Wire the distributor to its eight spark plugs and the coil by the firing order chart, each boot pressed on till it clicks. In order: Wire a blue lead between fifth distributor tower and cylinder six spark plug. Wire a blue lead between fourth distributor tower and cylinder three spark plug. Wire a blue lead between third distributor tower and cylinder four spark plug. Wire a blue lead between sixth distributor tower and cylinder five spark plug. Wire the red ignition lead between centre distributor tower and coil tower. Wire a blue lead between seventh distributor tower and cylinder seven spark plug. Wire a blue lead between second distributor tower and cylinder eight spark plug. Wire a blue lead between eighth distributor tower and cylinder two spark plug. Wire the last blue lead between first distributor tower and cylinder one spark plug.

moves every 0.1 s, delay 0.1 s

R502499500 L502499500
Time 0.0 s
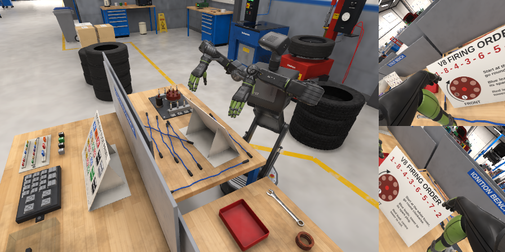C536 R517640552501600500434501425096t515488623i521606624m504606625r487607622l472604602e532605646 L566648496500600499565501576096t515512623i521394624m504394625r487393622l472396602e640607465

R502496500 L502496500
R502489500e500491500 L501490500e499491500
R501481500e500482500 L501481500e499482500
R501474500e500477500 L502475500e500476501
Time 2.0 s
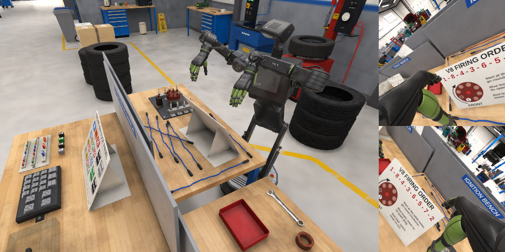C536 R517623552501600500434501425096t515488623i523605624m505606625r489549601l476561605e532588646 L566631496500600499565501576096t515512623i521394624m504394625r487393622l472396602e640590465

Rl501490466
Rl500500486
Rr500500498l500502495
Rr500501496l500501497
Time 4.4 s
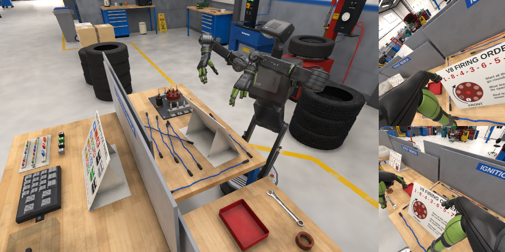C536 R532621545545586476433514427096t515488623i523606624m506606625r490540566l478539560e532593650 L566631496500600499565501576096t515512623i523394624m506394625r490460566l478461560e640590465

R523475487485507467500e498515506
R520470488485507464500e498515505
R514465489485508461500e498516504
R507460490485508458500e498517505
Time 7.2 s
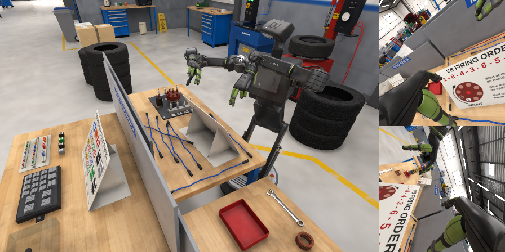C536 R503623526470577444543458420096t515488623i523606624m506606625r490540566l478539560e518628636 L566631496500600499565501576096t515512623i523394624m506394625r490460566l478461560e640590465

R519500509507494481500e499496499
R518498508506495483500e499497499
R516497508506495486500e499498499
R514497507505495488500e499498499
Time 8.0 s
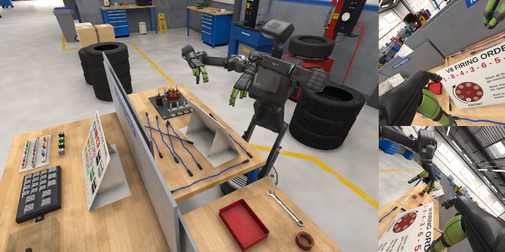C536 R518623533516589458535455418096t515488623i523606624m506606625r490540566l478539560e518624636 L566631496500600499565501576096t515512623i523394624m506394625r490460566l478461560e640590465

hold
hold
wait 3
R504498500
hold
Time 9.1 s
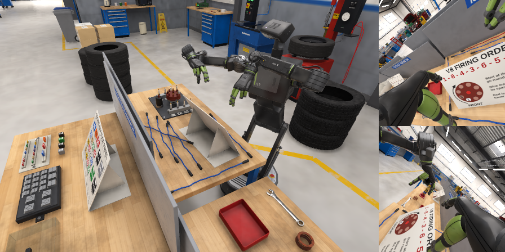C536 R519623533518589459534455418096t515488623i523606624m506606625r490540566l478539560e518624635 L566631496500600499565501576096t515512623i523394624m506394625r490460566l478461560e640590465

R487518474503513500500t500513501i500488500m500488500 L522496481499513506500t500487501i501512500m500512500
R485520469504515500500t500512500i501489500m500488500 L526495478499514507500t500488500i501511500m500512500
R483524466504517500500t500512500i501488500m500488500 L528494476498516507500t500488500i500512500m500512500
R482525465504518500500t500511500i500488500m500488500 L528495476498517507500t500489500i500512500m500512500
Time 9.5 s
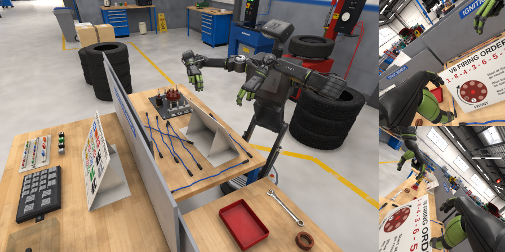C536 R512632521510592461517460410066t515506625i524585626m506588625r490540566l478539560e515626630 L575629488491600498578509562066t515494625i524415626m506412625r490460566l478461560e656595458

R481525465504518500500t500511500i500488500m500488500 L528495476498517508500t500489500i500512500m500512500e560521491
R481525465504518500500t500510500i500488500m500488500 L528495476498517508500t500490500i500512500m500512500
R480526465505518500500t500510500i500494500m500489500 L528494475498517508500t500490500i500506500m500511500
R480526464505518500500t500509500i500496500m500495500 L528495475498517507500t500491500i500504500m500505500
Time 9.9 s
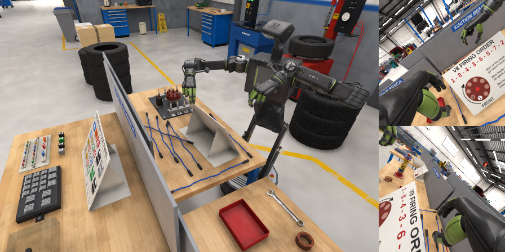C536 R503644506500594466492466406037t515519625i524569626m506572626r490540566l478539560e512629618 L586627478479598498590520540037t515481625i524431626m506428625r490460566l478461560e681604454

R480526463504519500500t500503500m500497500 L529495474498518507500t500497500m500503500
R481526465504518500500e499503460 L528495474498518508500
R483523469504516500500t500506499i499497499m500495499r500500499l501500499 L528495474497517508500t500494499i499504499m500504499r500500499l501500499
R485518475503514500500t500501500i499500500m500499500r499500500 L528495475497517508500t500499500i500500499m500501500r500501500l501500500
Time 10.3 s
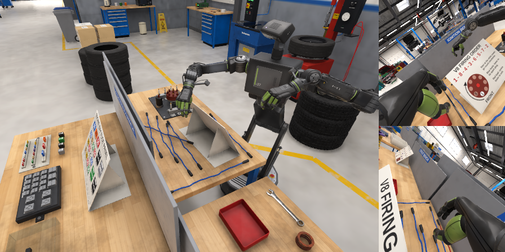C536 R494656492493596474468473409029t515524625i524567626m506568625r490540566l478539560e511632602 L597626467469595502594531514029t515476625i524433626m506432625r490460566l478461560e703613458

R489513483502510500500t500501500i500501500r499500500 L527495475497517507500t500499500i500499500
R493508490502506501500r500500501 L526495476498517507500
R497504495501503501500 L524496479498515506500
R499501499 L520497483498513506500r500499500
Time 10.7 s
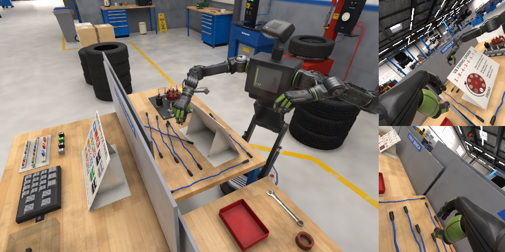C536 R489661485489597479457476413026t515526624i524567625m506567625r490540566l479539559e512633591 L608624456460591508591541490026t515474624i524433625m506433625r490460566l479461560e715618464

L514497489498509504500
L508497494499506503500
Rr500500499 L504498498
L501499500
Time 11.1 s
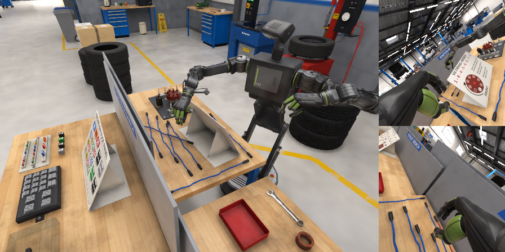C536 R489661484489597479456476413026t515526624i524567625m506567625r490540567l479539559e513633591 L614623451456589511586546479026t515474624i524433625m506433625r490460566l479461560e718620466

hold
L500499501
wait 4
R499499502 L500498503
hold
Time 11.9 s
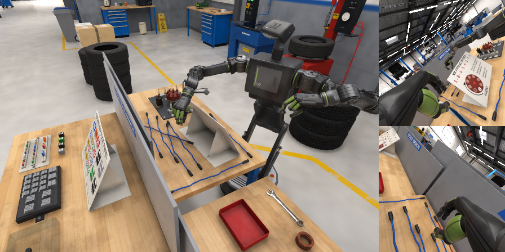C536 R489661484489597479456476413026t515526624i524567625m506567625r490540566l479539559e513633591 L614623451456589511586546479026t515474624i524433625m506433625r490460566l479461560e718620466

R499498502 L501498503
hold
hold
L500499501
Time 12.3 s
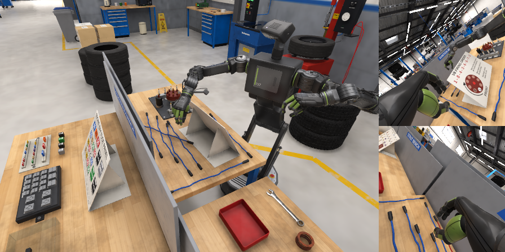C536 R489661485489597479456476413026t515526624i524567625m506567625r490540566l479539559e512633591 L614623452456589511586546479026t515474624i524433625m506433625r490460566l479461560e718620466

B500498500
B500492499
B500484498
R498500504 B500475497
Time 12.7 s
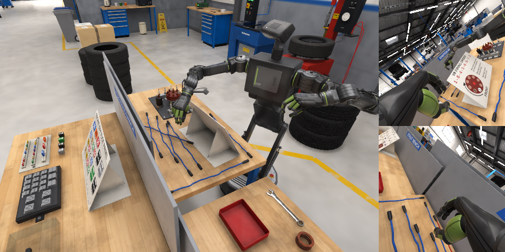C536 R488661485488597479456476413026t515526624i524567625m506567625r490540566l479539559e512633592 L613623452456589511586546479026t515474624i524433625m506433625r490460566l479461560e717620467

L496498505499501499500 B500467496
B499459495
B499453494
B500447494
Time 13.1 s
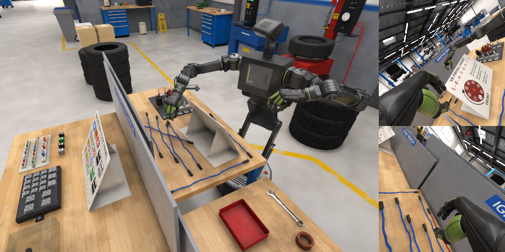C536 R477661496488597479455476414026t515526624i524567625m506567625r490540566l479539559e502633603 L601623461457589512586545477026t515474624i524433625m506433625r490460566l479461560e705620474

B500442493
B499438493
B499436492
B499434492
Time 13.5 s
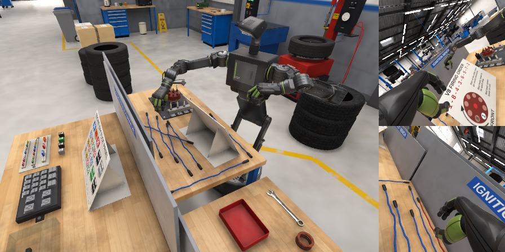C536 R454661518488597479453476415026t515526624i524567625m506567625r490540566l479539559e484633621 L578623481457589513586545475026t515474624i524433625m506433625r490460566l479461560e685620489

B499434492
B499434493
B500437493
B500440493
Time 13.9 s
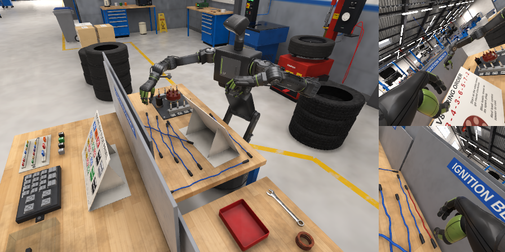C536 R432661542487597479451476416026t515526624i524567625m506567625r490540566l479539559e464633644 L554623501457589514585545473026t515474624i524433625m506433625r490460566l479461560e662620507

B499445493
B499449494
B500455494
B500462495
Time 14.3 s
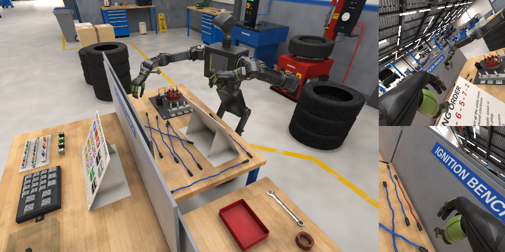C536 R413661561487597479450476417026t515526624i524567625m506567625r490540566l479539559e447633663 L535623519458589515585545471026t515474624i524433625m506433625r490460566l479461560e642620523

B500471496
B500479498
R504498498500500500500 B500487499
B500495500
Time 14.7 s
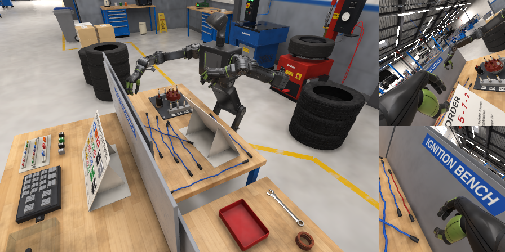C536 R404661571487597479449476418026t515526624i524567625m506567625r490540566l479539559e438633674 L526623527458589515584545470026t515474624i524433625m506433625r490460566l479461560e631620532

hold
hold
hold
hold
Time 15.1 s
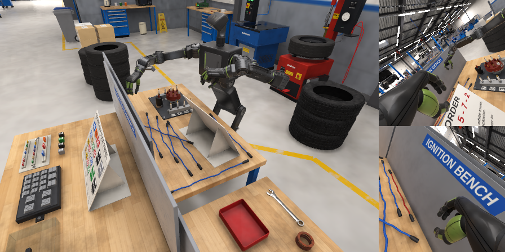C536 R405661571487597479449476417026t515526624i524567625m506567625r490540566l479539559e437633675 L526623527458589515584545470026t515474624i524433625m506433625r490460566l479461560e631620533

hold
hold
hold
hold
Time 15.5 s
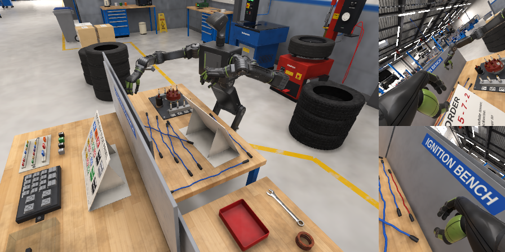C536 R404661572487597479449476418026t515526624i524567625m506567625r490540566l479539559e437633675 L526623527458589515584545470026t515474624i524433625m506433625r490460566l479461560e630620532

R502511501
R503524501
R503535501
R503540500
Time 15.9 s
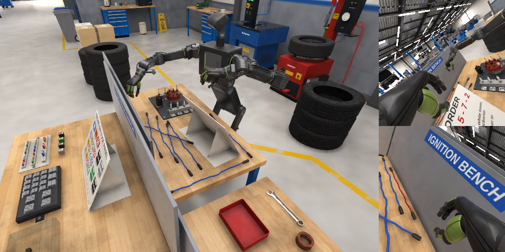C536 R405668572487597480449476418026t515526624i524567625m506567625r490540566l479539559e438636676 L526623527458589515584545470026t515474624i524433625m506433625r490460566l479461560e630620532

R504545500
R504547499
R503545499
R501541498e506515494
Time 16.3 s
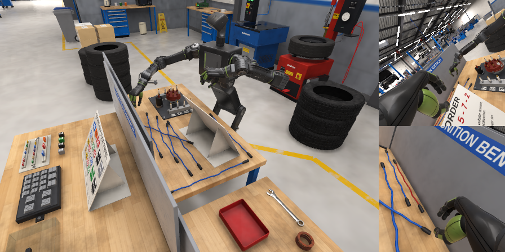C536 R406688571487597480449476417026t515526624i524567625m506567625r490540566l479539559e440645676 L526623527458589515584545470026t515474624i524433625m506433625r490460566l479461560e630620532

R500534497
R498525497
R499518498
R498509499
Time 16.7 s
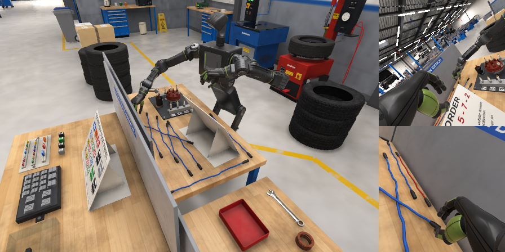C536 R406702569487597480449476417026t515526624i524567625m506567625r490540566l479539559e442650673 L526623527458589515584545470026t515474624i524433625m506433625r490460566l479461560e630619533

R499504500
R500501500
hold
hold
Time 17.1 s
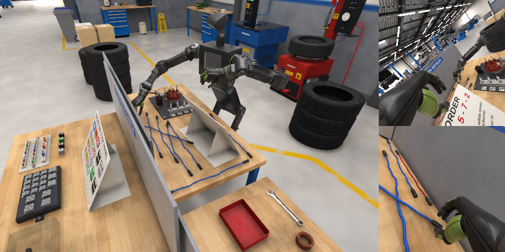C536 R406704569487597479449476417026t515526624i524567625m506567625r490540566l479539559e443652672 L526623527458589515584545470026t515474624i524433625m506433625r490460566l479461560e631619533

hold
Rt502517499i497517500m498516500
Rt506538487i497526500m498520501
Rt509548473i498524500m498520501
Rt508536473i499514499m499517499
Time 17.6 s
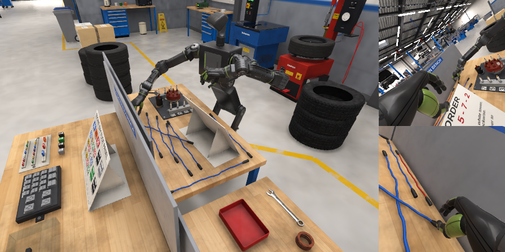C536 R406704569487597480449476417018t519553618i521588626m504584626r490540566l479539559e443652672 L526623527458589515584545470026t515474624i524433625m506433625r490460566l479461560e631619533

hold
Ri500502500m500506499
hold
hold
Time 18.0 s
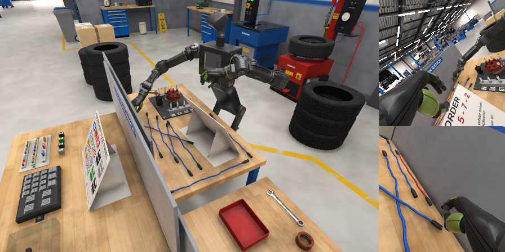C536 R406704569487597479449476417003t525579595i521597626m504597625r490540566l479539559e443652672 L526623527458589515584545470026t515474624i524433625m506433625r490460566l479461560e631619533

hold
R502508503
R503516504
R503521504500500499500
R502521503
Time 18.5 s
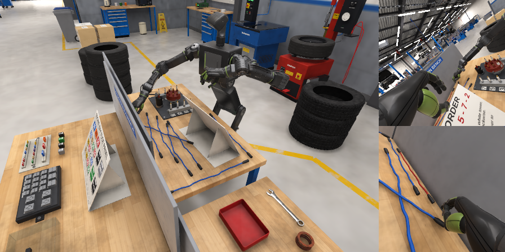C536 R406707570487597480449476417003t525579595i521597626m504597625r490540566l479539559e444654672 L526623527458589515584545470026t515474624i524433625m506433625r490460566l479461560e631619533

R502519503
R501514501
R500511500
R500509501
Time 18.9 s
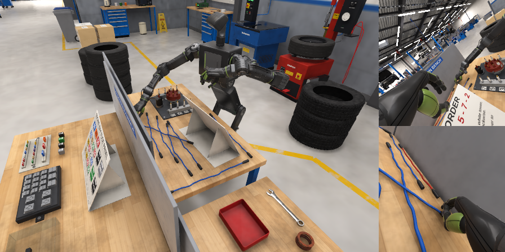C536 R407716570488597480449476417003t525579595i521597626m504597625r490540566l479539559e446657672 L526623527458589515584545470026t515474624i524433625m506433625r490460566l479461560e630619533

R501506503
R503502505
R506499510
R508497514
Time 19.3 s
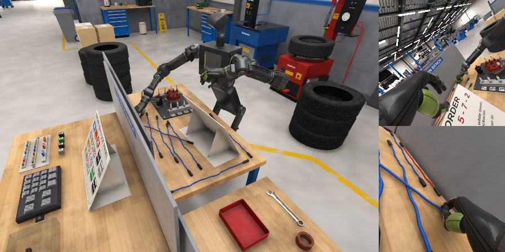C536 R408719571488597480449476417003t525579595i521597626m504597625r490540566l479539559e446659672 L526623527458589515584545470026t515474624i524433625m506433625r490460566l479461560e630619533

R506491512
R504484507
R501481502e494490503
R499484499e494489500
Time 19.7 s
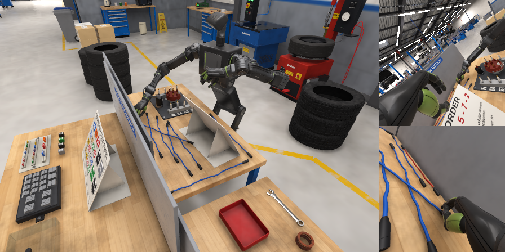C536 R410715575488597479449476417003t525579595i521597626m504597625r490540566l479539559e446658677 L526623527458589515584545470026t515474624i524433625m506433625r490460566l479461560e631619533

R500490499e497494499
hold
hold
hold
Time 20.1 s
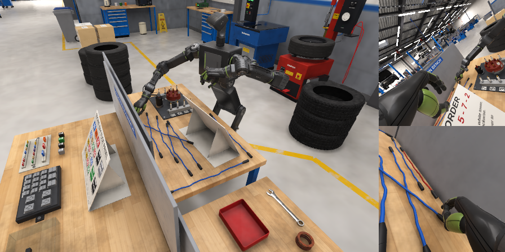C536 R410711574488597480449476417003t525579595i521597626m504597625r490540566l479539559e444655677 L526623527458589515584545470026t515474624i524433625m506433625r490460566l479461560e630620532

R498497500502500499500t496482516i503495500m503494500
R497495498504500497500t490447529i503489500m503488500
R497491495506499495500i502490500m502488500
R497491495508499495500i500490500m500488500
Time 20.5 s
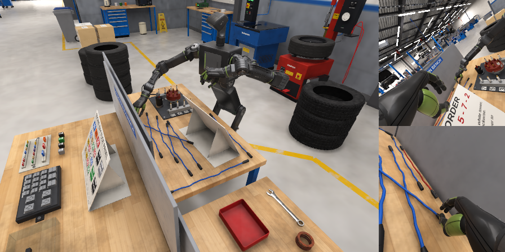C536 R409710574491598484448481416026t519548619i524589626m507589625r490540566l479539559e444654676 L526623527458589515584545470026t515474624i524433625m506433625r490460566l479461560e630620532

R497491495508500495500i500489500m500488500
R497492496507500495500i500489500m500488500
R498493498505500497500i500488500m500488500
R499495499503500498500t500505499i500498499m500498499
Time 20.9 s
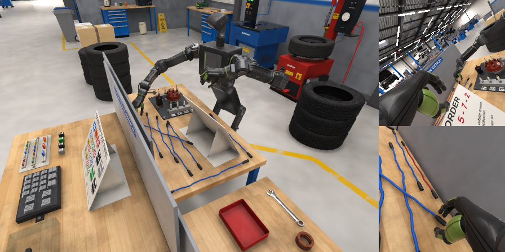C536 R408707572498600494448494415033t515527624i524576626m507573625r490540566l479539559e442649668 L526623527458589515584545470026t515474624i524433625m506433625r490460566l479461560e630620532

R500497500t502523493i499491498m499492497r500500498l500500499
Rt500504499i500496499m500496499r500501500l500500501
Rt501512496i499488498m500489498r500500498l500500499
Rt499490503i500501501m500502501r500500501l500500501
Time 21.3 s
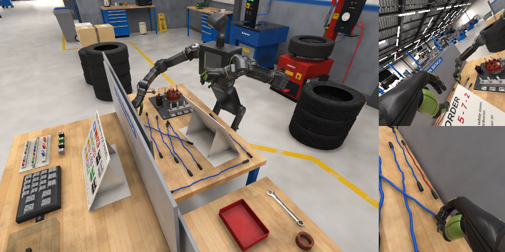C536 R408706571499600496448496415013t516538621i523567624m506566624r490541565l479539559e442648666 L526623527458589515584545470026t515474624i524433625m506433625r490460566l479461560e630620533

Rt499488503i501502501m500503502
hold
hold
hold
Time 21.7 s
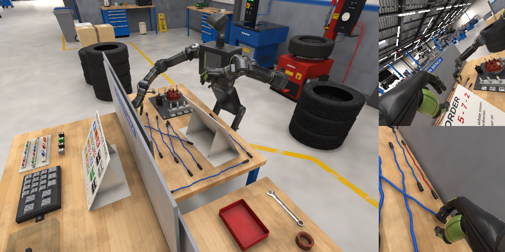C536 R408706571499600496448496415024t515528624i524567625m506567625r490540566l478539560e442648666 L526623527458589515584545470026t515474624i524433625m506433625r490460566l479461560e630620533

hold
hold
hold
R490498496502501499500
R483498492504502499500
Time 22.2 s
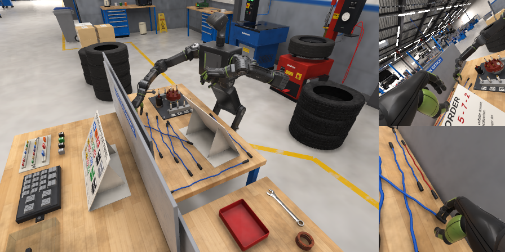C536 R408706571499600496448496415026t515527624i524567625m506567626r490540566l478539560e442648666 L526623527458589515584545470026t515474624i524433625m506433625r490460566l479461560e630620533

R488497494503502499500
R496498499502501500500
hold
hold
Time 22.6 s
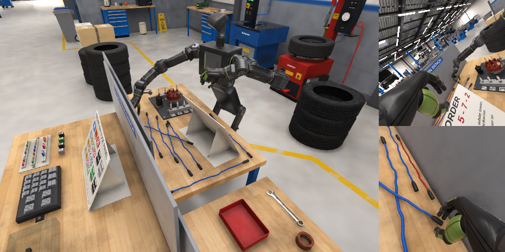C536 R403706569501600501446501416026t515527624i524567625m506567626r490540566l478539560e443646659 L526623527458589515584545470026t515474624i524433625m506433625r490460566l479461560e630620532

R500499502
hold
hold
hold
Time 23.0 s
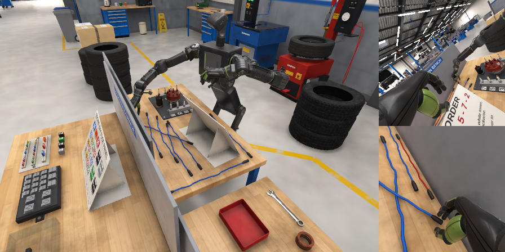C536 R403706569500600501446501416026t515527624i524567625m506567626r490540566l478539560e443646659 L526623527458589515584545470026t515474624i524433625m506433625r490460566l479461560e631620533

R500499501
R499500499
R498502497
R498502497499499500500
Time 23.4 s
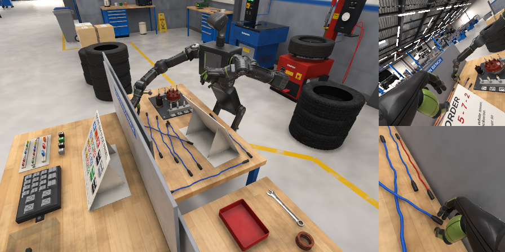C536 R402706569500600501446501416026t515527624i524567625m506567626r490540566l478539560e444646658 L526623527458589515584545470026t515474624i524433625m506433625r490460566l479461560e630620533

R499502497
R498502497
R498502497
R498502497500499501500
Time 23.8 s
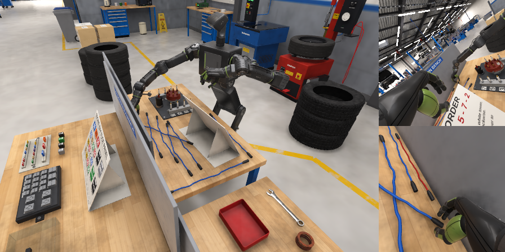C536 R401708566501600500447501415026t515527624i524567625m506567626r490540566l478539560e445647656 L526623527458589515584545470026t515474624i524433625m506433625r490460566l479461560e630620533

R498502498
R499502498
R499503498
R499504499
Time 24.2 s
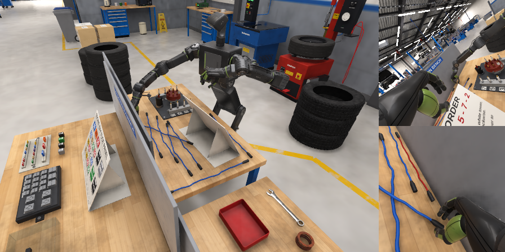C536 R401709565500600500448500415026t515527624i524567625m506567626r490540566l478539560e446647653 L526623527458589515584545470026t515474624i524433625m506433625r490460566l479461560e631620533

R500505501
R501505501
R501504502
R500504502
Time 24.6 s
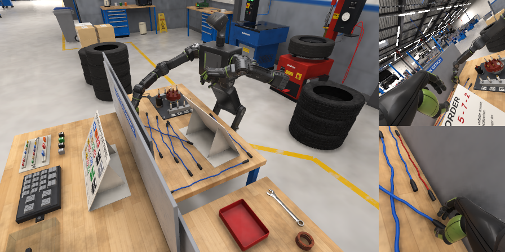C536 R400712564500600500447500415026t515527624i524567625m506567626r490540566l478539560e447648651 L526623527458589515584545470026t515474624i524433625m506433625r490460566l479461560e631620533

R500505502
R501505501
R500504501
R500504501
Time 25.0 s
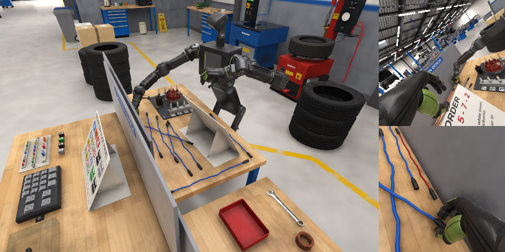C536 R400714564500600500447500415026t515527624i524567625m506567626r490540566l478539560e448649650 L526623527458589515584545470026t515474624i524433625m506433625r490460566l479461560e631620533

R501504502
R501505502
R500499502
hold
